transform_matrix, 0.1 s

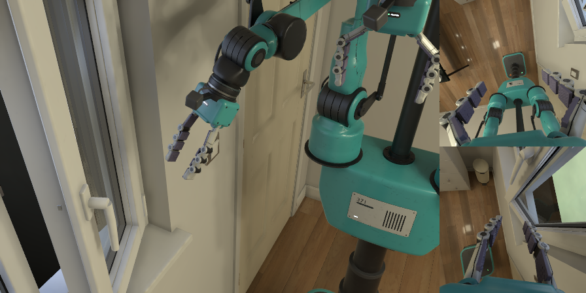R 544 -373 1476, 41 -32 -86, -37 -91 16, 50. L 428 -50 1660, 0 0 -100, 0 -100 0, 116. Camera 1104 23 1989, -72 -40 -57, -48 88 -1
right matrix: 0.834 -0.372 0.407 0.544 -0.252 -0.914 -0.319 -0.373 0.491 0.163 -0.856 1.476; gripper: 0.050
left matrix: 1.000 0.000 0.000 0.428 0.000 -1.000 0.002 -0.050 0.000 -0.002 -1.000 1.660; gripper: 0.116

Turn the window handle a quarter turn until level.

right matrix: 0.711 -0.493 0.501 0.576 -0.284 -0.854 -0.436 -0.361 0.643 0.168 -0.747 1.451
left matrix: 1.000 0.000 0.000 0.428 0.000 -1.000 0.000 -0.050 0.000 0.000 -1.000 1.660
